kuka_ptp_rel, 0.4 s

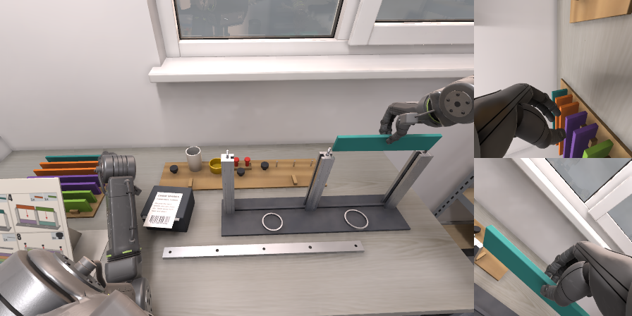R joints 105 19 -105 66 92 -43 18, 687 -21 283, 14 5 -99, 83 55 14, 4, tips 13 26 104, 20 43 105, 5 42 104, -9 36 47, -18 35 42. L joints 7 13 48 107 -23 -68 -36, 328 654 97, -38 66 -65, -86 -51 0, 18, tips 12 -24 105, 20 -55 105, 6 -54 105, -9 -34 56, -18 -33 50. Torso joints 676. Base. Head 32 41. Camera 125 46 604, 63 40 -66, 53 -85 0

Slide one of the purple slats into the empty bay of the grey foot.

R: GRIP(0.0)
R: SET_middle({middle_x 0.0, middle_y 1.7, middle_z 0.9})
L: PTP_REL {A1 -1.31, A2 0.83, A3 2.37, A4 -4.37, A5 1.04, A6 4.28, A7 1.63}
